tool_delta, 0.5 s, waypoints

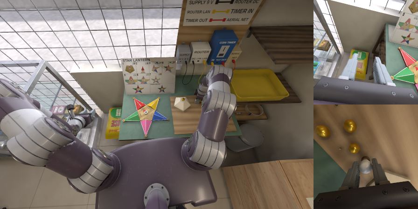R 327 839 526, 0 100 0, -34 0 -94, 33. L -417 683 346, -5 62 78, 100 0 7, 40. Base. Camera 884, 0 86 50, 100 0 0

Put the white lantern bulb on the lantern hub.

R500500500500500500493 L500500500 B500500500
